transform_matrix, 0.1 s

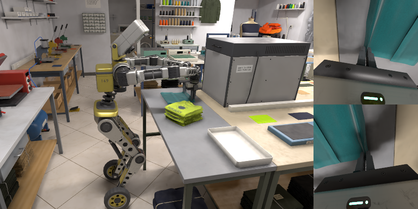R 564 -110 894, 0 0 -100, 100 -3 0, 5. L 573 85 892, 0 0 -100, -100 4 0, 4. Base. Camera -68 -1519 1457, 23 90 -38, 97 -24 2
right matrix: 0.034 0.999 0.001 0.564 0.999 -0.034 0.002 -0.110 0.002 0.001 -1.000 0.894; gripper: 0.005
left matrix: -0.038 -0.999 0.001 0.573 -0.999 0.038 0.000 0.085 0.000 -0.001 -1.000 0.892; gripper: 0.004
base: 0.000 0.000 0.000

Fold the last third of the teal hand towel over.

right matrix: 0.034 0.999 0.011 0.561 0.999 -0.034 -0.003 -0.110 -0.003 0.011 -1.000 0.906; gripper: 0.000
left matrix: -0.037 -0.999 0.007 0.569 -0.999 0.037 0.000 0.086 0.000 -0.007 -1.000 0.905; gripper: 0.000
